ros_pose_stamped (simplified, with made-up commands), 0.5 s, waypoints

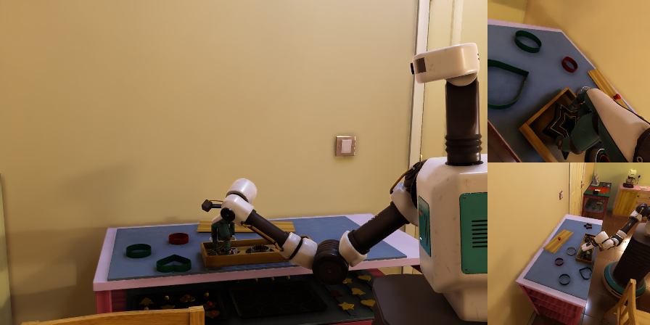R 588 -402 39, 0 0 -100, 59 -81 0, 37, tips 15 11 124, 15 82 125, 6 44 66, -10 42 59, -21 40 54. Base. Camera 346 955 532, 13 -98 -16, -99 -13 0
pose: {position: {x: 0.5881, y: -0.4016, z: 0.0390}, orientation: {x: -0.951, y: -0.308, z: -0.001, w: 0.001}}
gripper: {position: 0.0370}
thumb: {thumb_x: 0.0146, thumb_y: 0.0110, thumb_z: 0.1244}
index: {index_x: 0.0150, index_y: 0.0824, index_z: 0.1253}
middle: {middle_x: 0.0063, middle_y: 0.0436, middle_z: 0.0665}
ring: {ring_x: -0.0102, ring_y: 0.0417, ring_z: 0.0589}
little: {little_x: -0.0212, little_y: 0.0403, little_z: 0.0538}
base: {forward: 0.0000, left: 0.0000, turn_left: 0.000}

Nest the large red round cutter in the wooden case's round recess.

pose: {position: {x: 0.6100, y: -0.4037, z: 0.0889}, orientation: {x: -0.931, y: -0.365, z: 0.000, w: 0.002}}
gripper: {position: 0.0564}
thumb: {thumb_x: 0.0146, thumb_y: -0.0020, thumb_z: 0.1244}
index: {index_x: 0.0150, index_y: 0.0954, index_z: 0.1253}
middle: {middle_x: 0.0063, middle_y: 0.0435, middle_z: 0.0728}
ring: {ring_x: -0.0102, ring_y: 0.0426, ring_z: 0.0625}
little: {little_x: -0.0216, little_y: 0.0403, little_z: 0.0573}
base: {forward: -0.0003, left: 0.0002, turn_left: 0.000}
